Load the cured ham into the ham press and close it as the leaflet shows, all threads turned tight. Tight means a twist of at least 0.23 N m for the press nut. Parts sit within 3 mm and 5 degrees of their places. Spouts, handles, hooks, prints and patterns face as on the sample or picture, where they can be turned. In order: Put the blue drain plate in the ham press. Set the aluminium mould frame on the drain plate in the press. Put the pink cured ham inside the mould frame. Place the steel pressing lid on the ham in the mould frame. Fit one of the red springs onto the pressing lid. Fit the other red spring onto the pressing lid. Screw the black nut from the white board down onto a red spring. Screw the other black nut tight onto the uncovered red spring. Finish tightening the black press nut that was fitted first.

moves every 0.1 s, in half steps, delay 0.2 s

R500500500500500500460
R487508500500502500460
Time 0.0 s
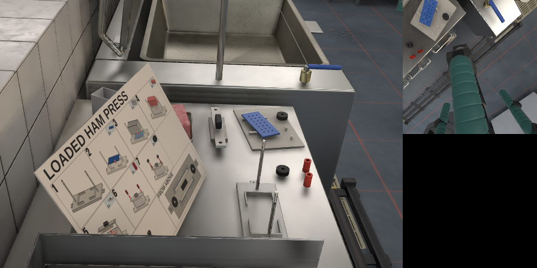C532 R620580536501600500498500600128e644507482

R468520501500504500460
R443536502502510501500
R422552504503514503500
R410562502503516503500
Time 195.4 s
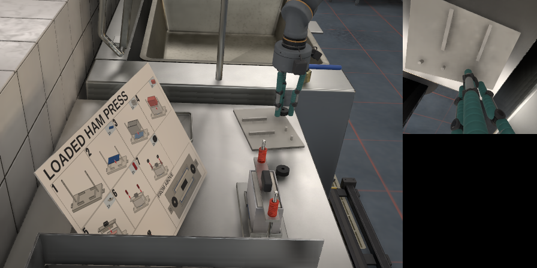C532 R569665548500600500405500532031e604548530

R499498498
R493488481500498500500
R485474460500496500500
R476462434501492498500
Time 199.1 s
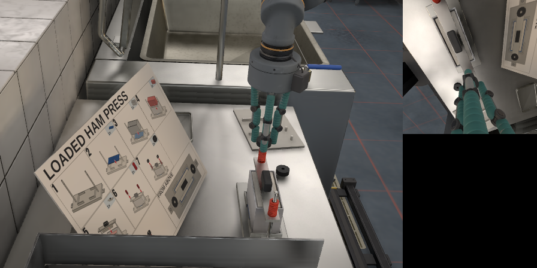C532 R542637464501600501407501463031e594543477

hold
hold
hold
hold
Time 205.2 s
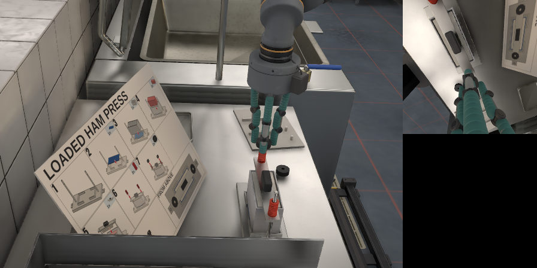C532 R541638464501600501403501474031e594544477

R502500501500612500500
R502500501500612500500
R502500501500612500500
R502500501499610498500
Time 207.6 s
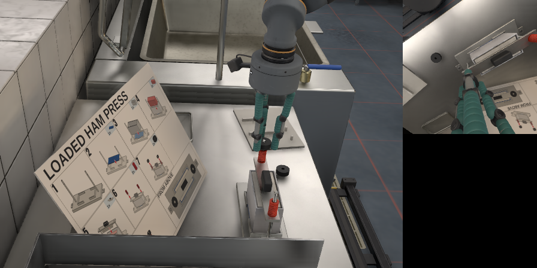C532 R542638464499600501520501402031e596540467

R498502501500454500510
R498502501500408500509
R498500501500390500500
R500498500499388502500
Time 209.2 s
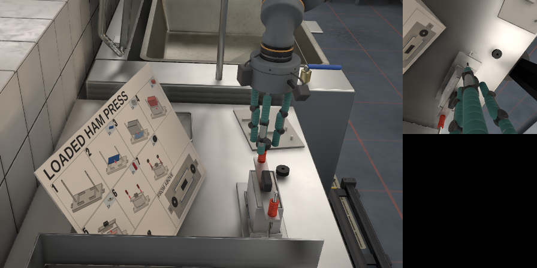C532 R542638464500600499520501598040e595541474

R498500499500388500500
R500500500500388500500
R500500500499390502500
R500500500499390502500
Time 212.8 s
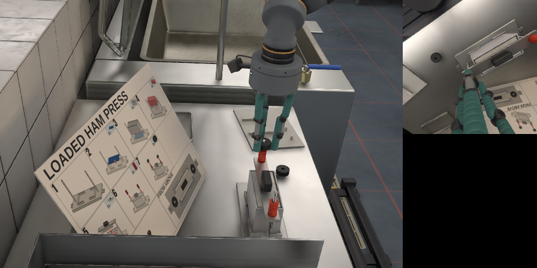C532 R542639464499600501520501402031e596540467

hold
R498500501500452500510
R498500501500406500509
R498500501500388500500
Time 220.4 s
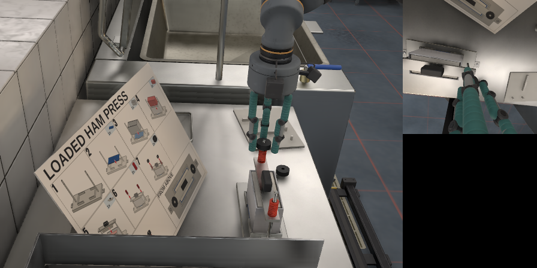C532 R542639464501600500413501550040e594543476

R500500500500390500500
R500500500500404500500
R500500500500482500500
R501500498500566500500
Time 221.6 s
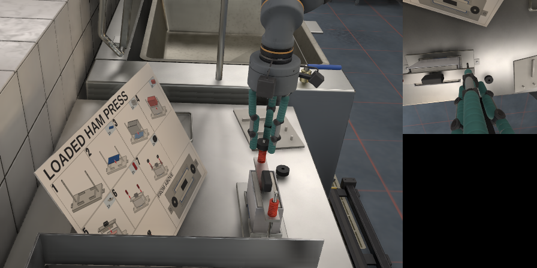C532 R542639464501600500445501584031e594543476

R498500499498612499500
R498500499500610500500
R498500499500610500500
R498500499498610499500
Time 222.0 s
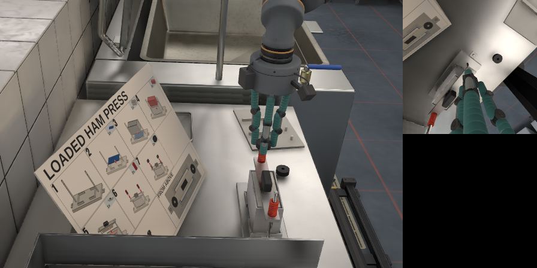C532 R542639464500600499525501597031e594542475

R498500501498610499500
R498500501500612500500
R498500501500612500500
R498500501500610500500
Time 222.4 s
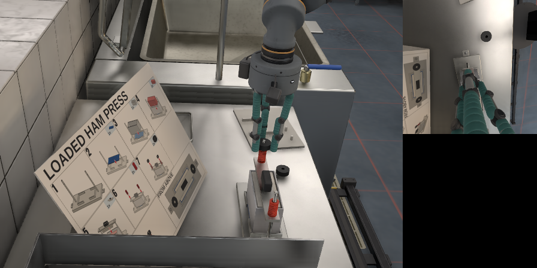C532 R542639464499600499588501547031e595541473

R498502501500610500500
R498502501498612499500
R499502502498612499500
R499502502498610499500
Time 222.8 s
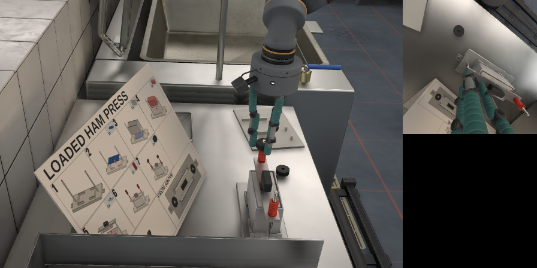C532 R542639464499600500594501466031e595540470

R499502502500610500500
R499502502501604498500
R499502502500564500500
R499502502500522500500
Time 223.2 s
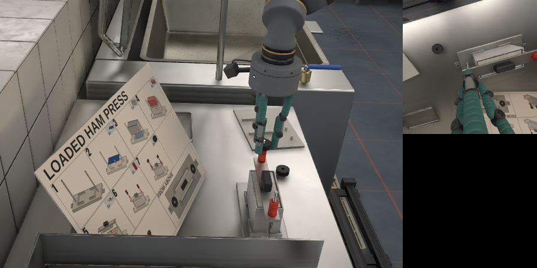C532 R542639464499600501538501408031e596540467

hold
hold
R500500500500500500515
hold
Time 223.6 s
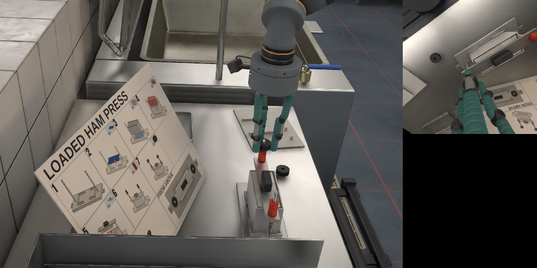C532 R542639464499600501520501402031e596541466

hold
hold
hold
hold
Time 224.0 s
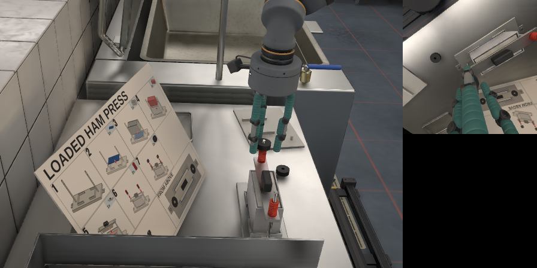C532 R542639464499600501520501402046e596541466

R500494500500496500500
R502480501500490500500
R506468500500482500500
R515466498500472500500
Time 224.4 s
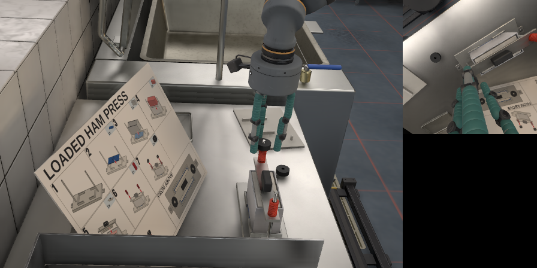C532 R542638464499600501522501402046e596541466

R527480500501466498508e524482511
R539502503501466498500
R548526508500466500500
R557548511500466500500
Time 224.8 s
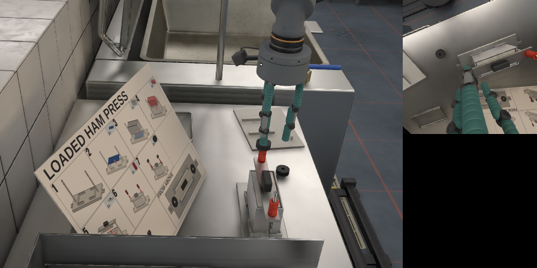C532 R546633464499600501542501409051e600537468

R556558515501466498500
R543560523501466498500
R526556531499464498500
R514552538499464498500
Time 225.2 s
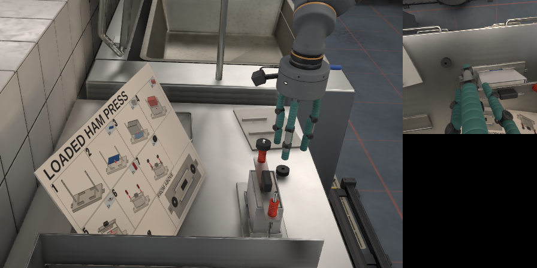C532 R558643467499600501564501423054e605534469

R504548543500466500500
R495546544500466500500
R491544545500466500500
R491544543500466500500
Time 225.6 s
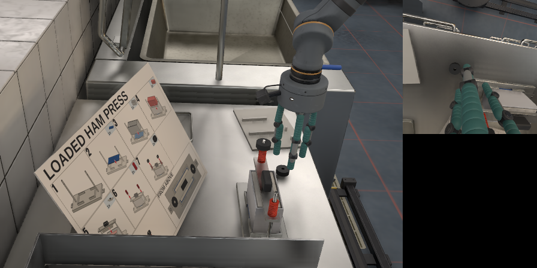C532 R560655475500600500582500443054e600536474

R497538532500472500500
R502528520500478500500
R506518508502486501500
hold
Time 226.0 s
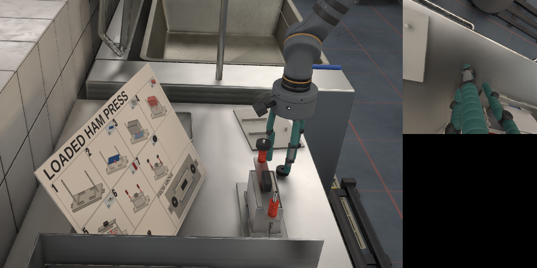C532 R559664483501600500593499464054e593542481

R502502501
hold
hold
R502510499
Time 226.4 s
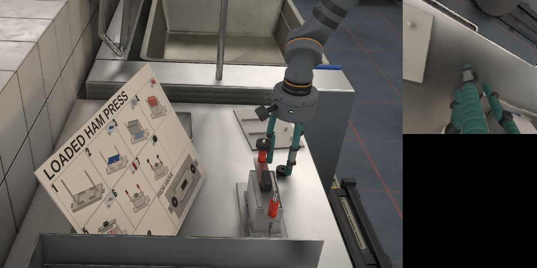C532 R560665484500600501595500468054e592543481

R502522499498500501500
R500528500
R499524502
R500514500
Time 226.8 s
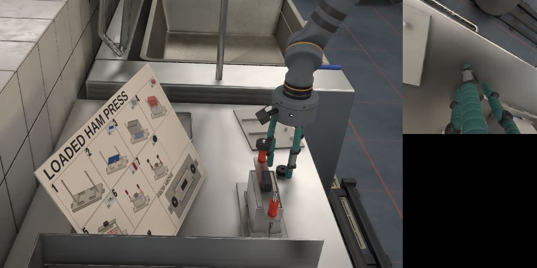C532 R560668484500600500595500468054e591544482

R501504498
hold
R500500500500500500474
hold
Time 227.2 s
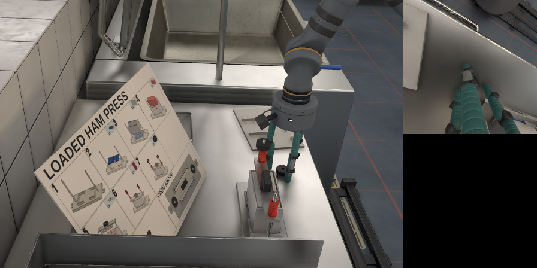C532 R560671484500600500595500468054e589546482

hold
hold
hold
hold
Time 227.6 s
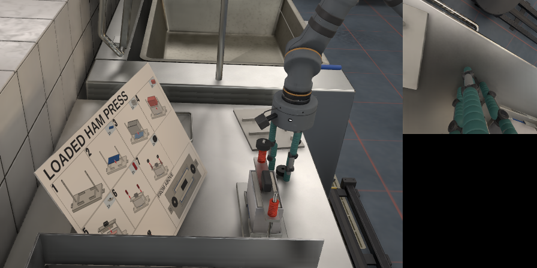C532 R560671484500600500595500468037e589546482

hold
R500500500500500500496
R500498500
R500492500
R500486500
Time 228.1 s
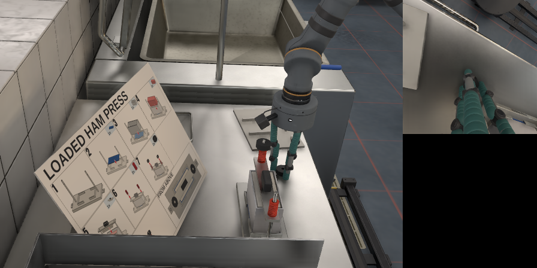C532 R560671484500600500595500468031e589546482

hold
R500496500
hold
hold
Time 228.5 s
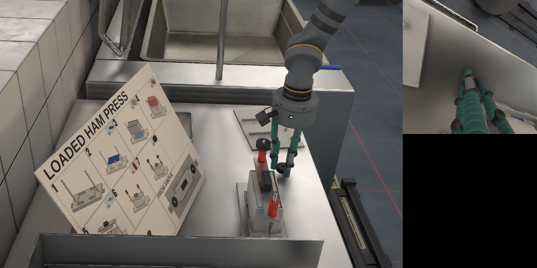C532 R560669484500600500595500468031e590545482

R500494494500492500500
R498488487500484500500
R498476472500476500500
R498462460498468499500
R501450448498464499500
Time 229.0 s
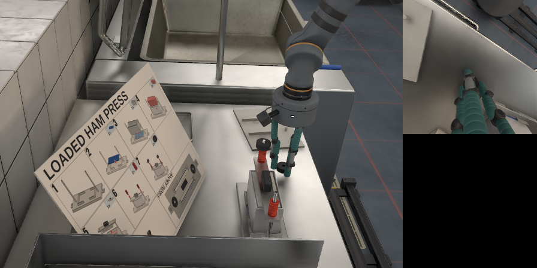C532 R560667482500600500597500475031e591544481

R503442440498462499500
R503438436500462500500
R499436433500464500500
R494440429499464498500
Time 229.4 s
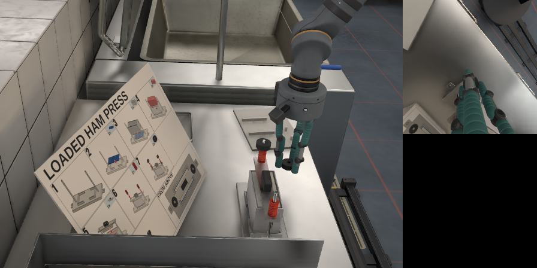C532 R560656470500600499600500503031e598538475

R488448429499464498500
R481454432498464499500
R475458432498464499500
R471462431498462499500
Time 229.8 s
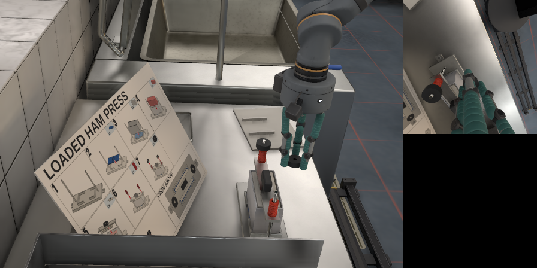C532 R558643455501600499595500530031e604535468

R466468431498462499500
R464472433498464501500
R461474434499464502500
R465478437499464502500
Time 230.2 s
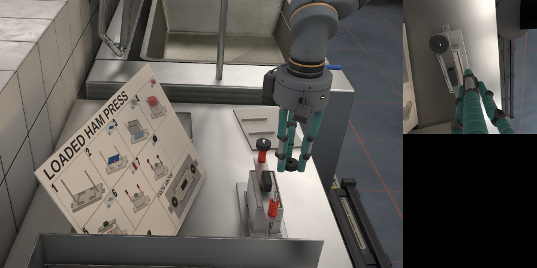C532 R551635440502600499583499556031e601538460

R468484440498464499500
R474490446498464499500
R480498454498464501500
R491508468499472502500
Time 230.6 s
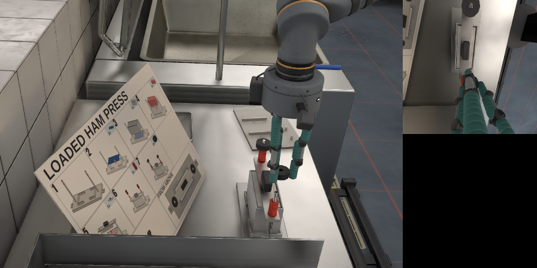C532 R543630427503600499565499576031e595544452

R499512481499480502500
hold
R500502500
hold
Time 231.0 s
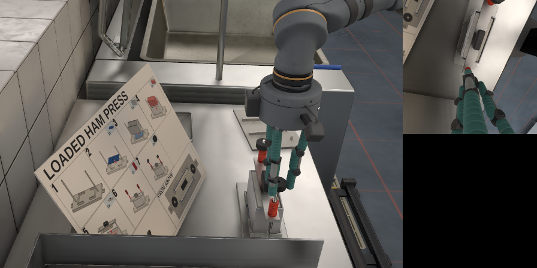C532 R542632421502600499549500587031e593549447

hold
hold
R501504498
R501510498
R501512498
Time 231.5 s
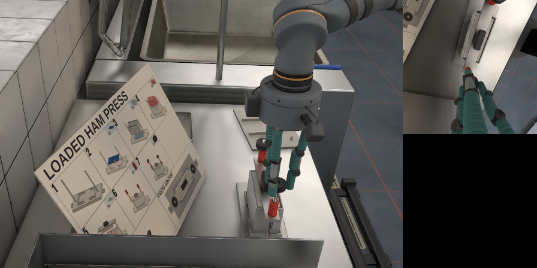C532 R542632421502600498549500587031e593549447

R500510500
R500510500
R500512500
R500510500
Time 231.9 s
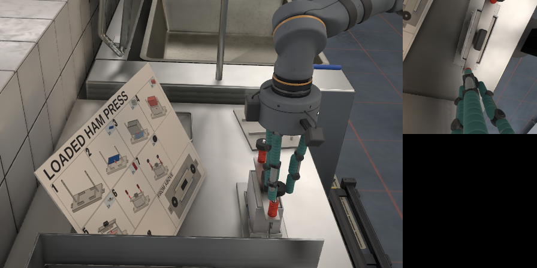C532 R542634421502600498549500587031e592549447

R500510500
R500510500
R500510500
R500510500
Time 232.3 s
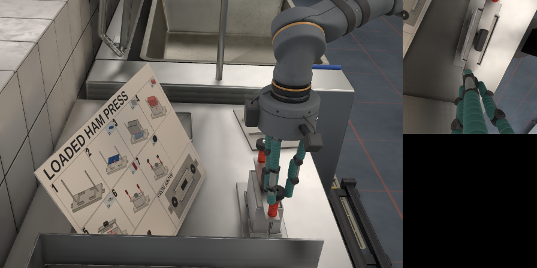C532 R542637421502600498549500587031e592550447

R500508500
R500500500
hold
hold
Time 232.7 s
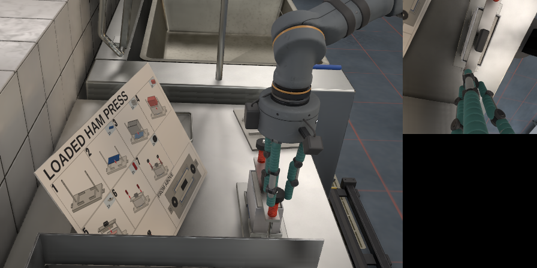C532 R542638421502600499549501587031e592550446

hold
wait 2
R500500500498542499500
R500500500499584498500
R500500500499598498500
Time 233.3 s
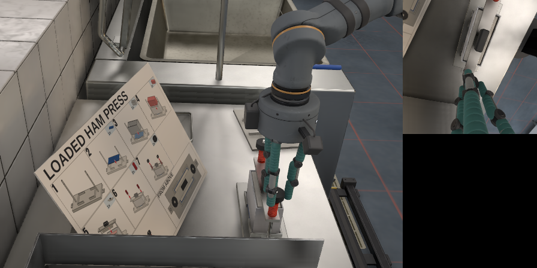C532 R542638421502600499549500587031e592550446

R500500500499598498500
R498500499501600498500
R498500499500600500500
R498500499500600500500
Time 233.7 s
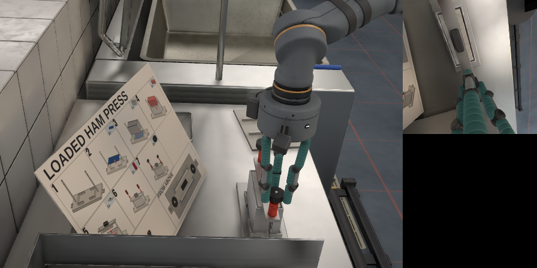C532 R542638421501600497593501537031e593548446

R498500499500600500500
R496500499500600500500
R496500499500600500500
R496500499500600500500
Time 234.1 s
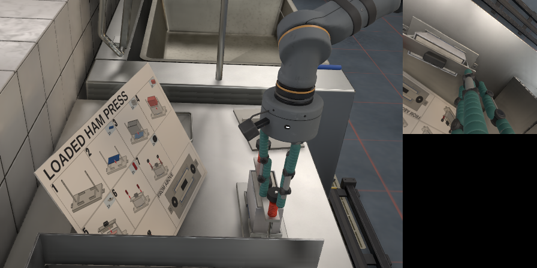C532 R542638421498600498593501463031e595547444

R496500501500594500500
R496500501500558500500
R496500501500520500500
hold
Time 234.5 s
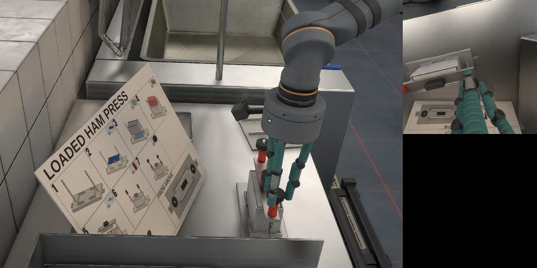C532 R542638421497600499544501410031e596547442

R496500501500500500500
hold
R498500499
hold
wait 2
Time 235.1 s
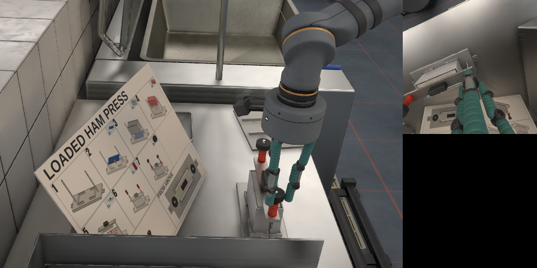C532 R542638421497600500535501406031e596547441

R500500500500500500500
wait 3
R500500500500492500510
R498500499500452500509
R496500501500412500500
R498500501500394500500
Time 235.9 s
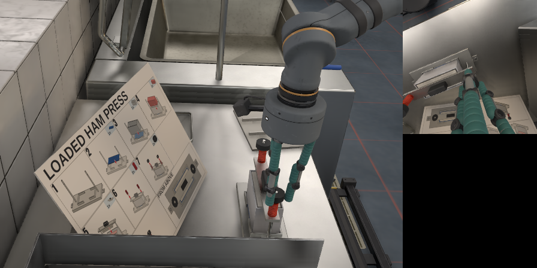C532 R542638421497600500537501407032e596546441

R499500502500390500500
R500500500500388500500
R501500498500388500500
R502500499498390499500
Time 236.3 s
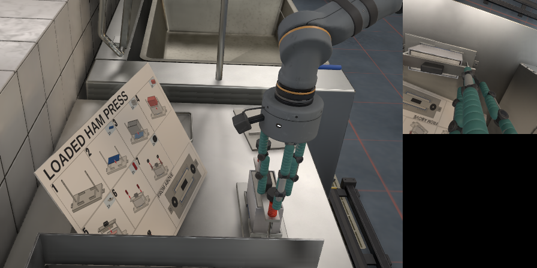C532 R542638421498600498590501456041e595547444

R502502501498390499500
R499500502499390502500
R500500500499388502500
R502500501500388500500
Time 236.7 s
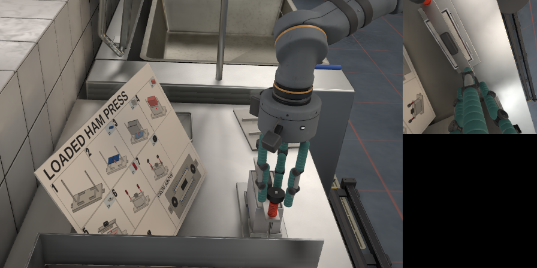C532 R542638421501600497593500537040e593548446

R500500500500390500500
R500500500500390500500
R500500500500390500500
R500500500500390500500
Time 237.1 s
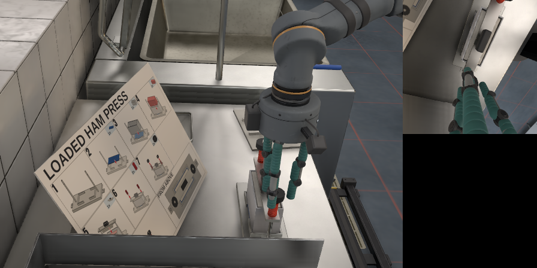C532 R542638421502600499534500594040e592550446

R500500500500388500500
R502502501500388500500
R499500502500390500500
R500500500500390500500
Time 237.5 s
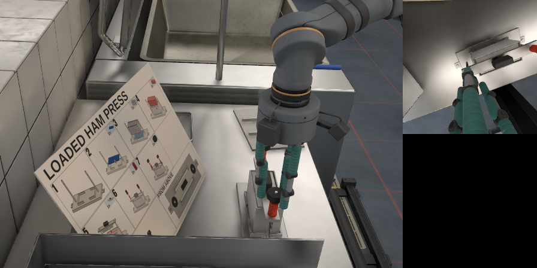C532 R542638421503600501453500588040e591551446

R500500500500390500500
R500500500500390500500
R500500500500390500488
R500500500500388500500
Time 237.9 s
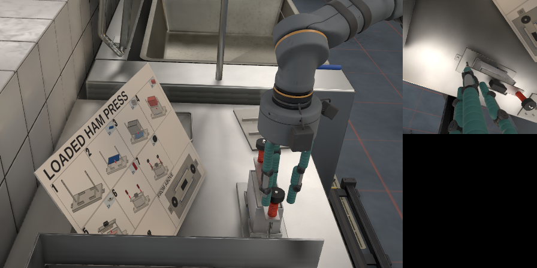C532 R542638421501600503403501525040e591552447

R500500500499404502500
R501500502500482500500
R501500504501566498500
R501500504501606498500
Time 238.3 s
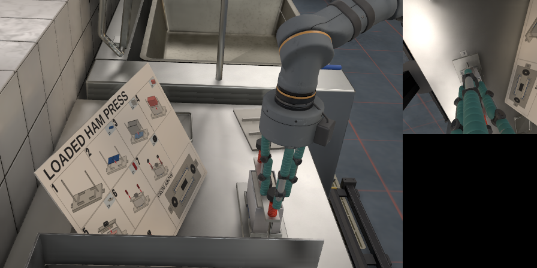C532 R542638420499600503414500448031e592551448

R503500505500614500496
R503500503501614498500
R503500503501614498500
R503500503501614498500
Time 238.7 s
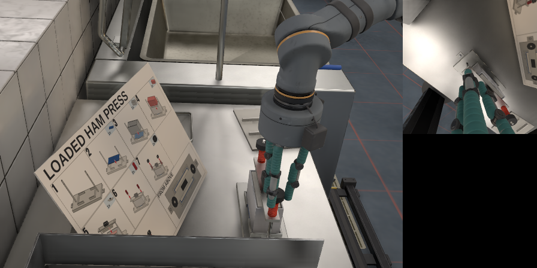C532 R542638420500600502400500508031e592551447

R503500503501614498500
R503500503501614498500
R504500501499614498500
R504500501499614498500
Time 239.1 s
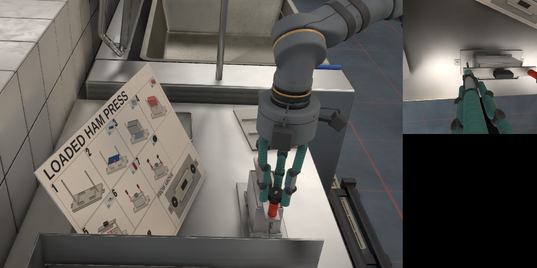C532 R542638420502600501439500579031e591551446

R504500501499614498500
R504500501501614498500
R504500499499614498500
R502500499499614498500e503496505
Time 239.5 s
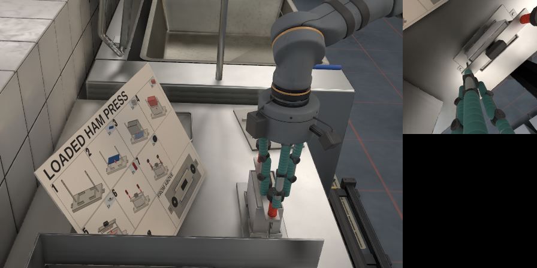C532 R542638421502600499517501598031e592550446

R502500499499614498500
R502500499499612498500
R501500498499610498500
R501500498499612498500
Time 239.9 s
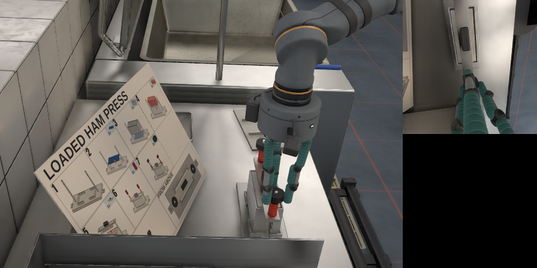C532 R542638421500600498586501552031e593548446

R500500500499612498500
R500500500498610499500
R498500499500610500500
R498500499500612500500
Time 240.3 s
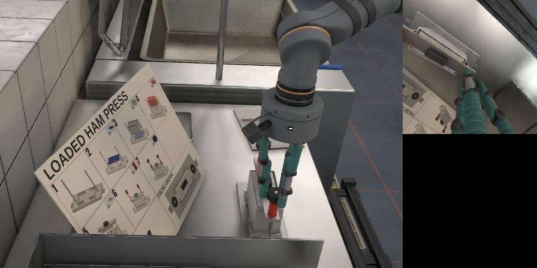C532 R542638421499600498596501471031e595547444

R498500499500604500500
R498500501500564500500
R498500501498522499500
hold
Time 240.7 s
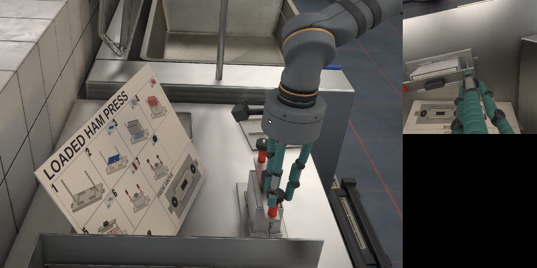C532 R542638421497600500545501411031e596547442

R498500501500500500500
hold
hold
R498500501500452500510
R498500501500406500509
